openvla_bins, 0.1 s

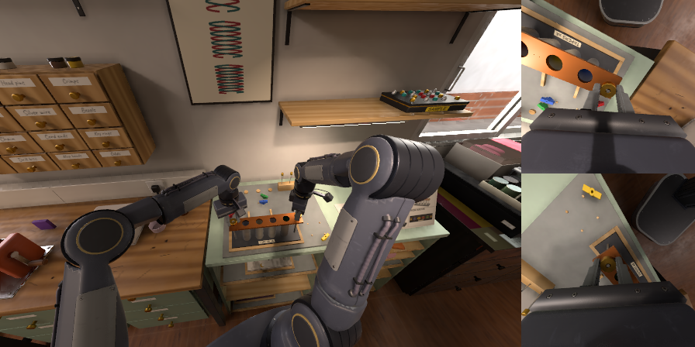R 154 167 719, 0 78 63, -39 58 -71, 27. L -109 187 693, 0 77 63, -89 29 -36, 29. Base. Camera 737, 0 -77 -63

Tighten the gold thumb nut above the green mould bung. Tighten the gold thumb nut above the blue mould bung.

128 128 128 128 143 140 87 128 128 128 128 143 140 102 128 128 128
